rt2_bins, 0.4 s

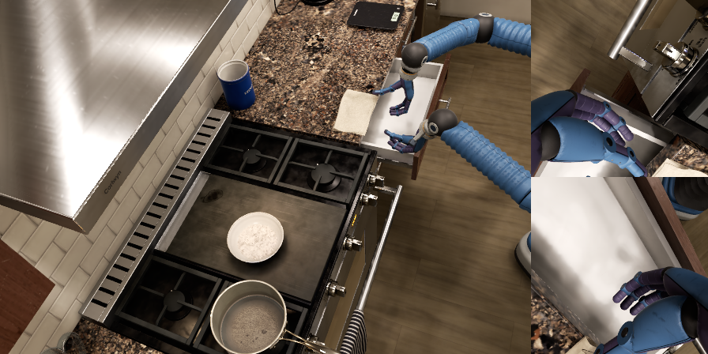R 719 -621 913, 66 -38 -65, -47 47 -75, 87, tips 15 -10 141, 23 92 142, 6 92 142, -11 93 137. L 807 -425 950, 48 -82 -31, 23 -22 95, 31, tips 15 -19 144, 23 -64 142, 6 -64 142, -11 -65 137. Camera 1418 565 2310, -9 -61 -79, -92 36 -17

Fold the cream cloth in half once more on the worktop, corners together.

0 160 135 126 128 128 128 67 128 128 128 128 128 128 128 128 128 128 128 128 128 128 128 128 128 128 187 128 128 128 128 128 128 128 128 128 128 128 128
